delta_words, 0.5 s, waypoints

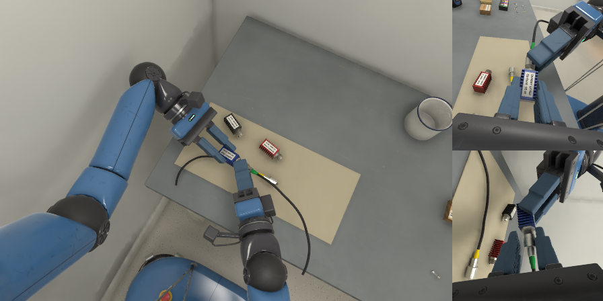R 38 760 203, -16 28 95, -24 -94 24, 26. L 0 768 245, 71 42 -56, -62 0 -78, 24. Base. Camera 871, 0 95 31, 100 0 0

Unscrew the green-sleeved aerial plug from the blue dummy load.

R up 4 away 4 tipnear 24 cw 11 tipleft 19 L right 0 tipaway 0 close 24 B500500500
